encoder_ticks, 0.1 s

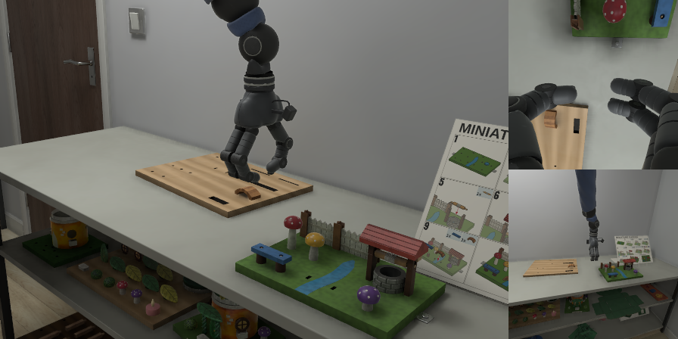R joints 3 132 -56 104 -31 29 -65, 347 -914 132, 4 -2 -100, -96 29 -4, 41, tips 0 -33 158, 15 31 160, -15 31 160. Torso joints 608. Base. Camera -588 -1389 475, 85 44 -30, 47 -88 2
2086,3554,1416,3233,1700,2376,1313,41,0,-33,158,15,31,160,-15,31,160,608,0,0,2048

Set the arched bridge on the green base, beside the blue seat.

2064,3546,1485,3251,1678,2359,1361,42,0,-33,158,15,31,160,-15,31,160,608,0,0,2048
